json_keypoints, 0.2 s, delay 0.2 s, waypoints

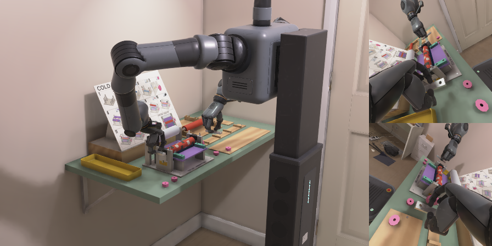R 386 -225 84, 0 0 -100, 19 98 0, 5, tips 17 30 107, 25 58 110, 6 45 64, -13 42 57. L 408 151 99, 0 0 -100, -18 98 0, 5, tips 17 -30 107, 25 -59 109, 6 -45 63, -13 -42 57. Base. Camera -740 1518 799, 56 -77 -31, -80 -59 0
{"right": {"points": [386.5, -224.9, 204.3, 383.6, -236.8, 84.3, 388.5, -212.3, 84.4], "thumb": [16.9, 30.0, 107.5], "index": [24.9, 58.2, 109.5], "middle": [5.6, 44.8, 63.7], "ring": [-13.5, 42.1, 56.7]}, "left": {"points": [408.4, 150.7, 218.8, 406.0, 163.0, 98.8, 410.5, 138.3, 98.8], "thumb": [16.8, -30.1, 107.2], "index": [25.0, -58.6, 109.2], "middle": [5.6, -45.0, 63.5], "ring": [-13.5, -42.3, 57.1]}, "base": [0.0, 0.0, 0.000]}

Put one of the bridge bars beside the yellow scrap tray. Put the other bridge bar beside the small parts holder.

{"right": {"points": [357.5, -311.9, 141.5, 354.7, -321.6, 21.5, 358.8, -302.0, 21.5], "thumb": [18.0, 39.6, 104.1], "index": [24.0, 49.3, 104.7], "middle": [5.6, 44.8, 63.6], "ring": [-13.3, 41.3, 57.4]}, "left": {"points": [399.2, 204.8, 152.9, 396.7, 214.7, 32.9, 400.5, 195.1, 32.9], "thumb": [18.4, -38.9, 103.8], "index": [24.1, -50.8, 104.2], "middle": [5.6, -45.0, 63.4], "ring": [-13.3, -41.5, 57.8]}, "base": [-0.1, 0.0, 0.000]}
